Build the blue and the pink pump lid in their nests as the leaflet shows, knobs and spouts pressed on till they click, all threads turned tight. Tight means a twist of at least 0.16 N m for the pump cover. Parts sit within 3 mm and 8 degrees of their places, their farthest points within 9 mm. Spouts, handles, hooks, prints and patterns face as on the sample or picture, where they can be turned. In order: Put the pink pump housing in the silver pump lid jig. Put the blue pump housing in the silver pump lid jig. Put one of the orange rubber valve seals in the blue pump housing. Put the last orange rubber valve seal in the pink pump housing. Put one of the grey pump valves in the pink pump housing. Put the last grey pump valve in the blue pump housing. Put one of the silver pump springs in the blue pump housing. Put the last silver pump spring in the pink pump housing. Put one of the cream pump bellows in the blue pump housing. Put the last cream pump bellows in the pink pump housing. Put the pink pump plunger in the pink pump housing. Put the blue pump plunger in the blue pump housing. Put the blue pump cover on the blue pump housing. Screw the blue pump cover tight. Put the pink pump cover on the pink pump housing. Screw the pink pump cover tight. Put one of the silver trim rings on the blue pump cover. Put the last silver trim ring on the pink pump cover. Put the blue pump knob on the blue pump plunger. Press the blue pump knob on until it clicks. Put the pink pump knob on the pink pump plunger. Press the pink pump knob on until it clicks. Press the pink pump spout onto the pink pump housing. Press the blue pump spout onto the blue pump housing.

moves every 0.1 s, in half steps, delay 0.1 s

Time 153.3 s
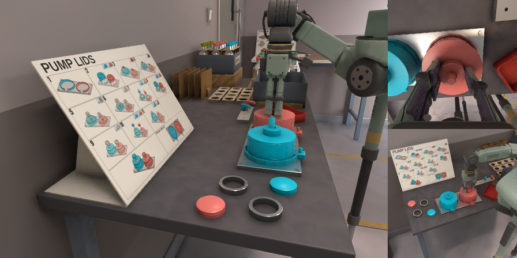C520 R557553438500600500547500588042e593500521

R500502498500616500500e504492500
R500502498500614500500e504492500
R500502500500598500500e508488497
R500502500500576500500
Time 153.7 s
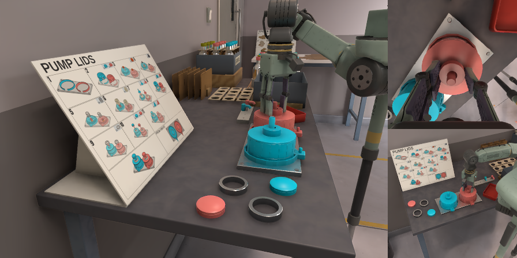C520 R557553438500600500596500527042e594499520

R500502500500544500500
hold
hold
hold
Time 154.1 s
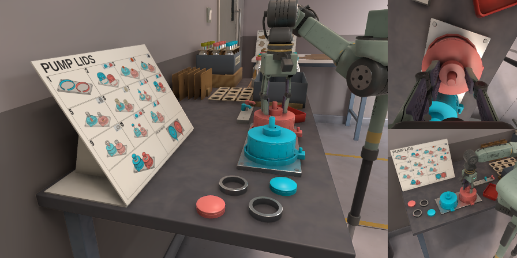C520 R557553438500600500600500500042e596496520

R500502500500498500511
hold
hold
hold
hold
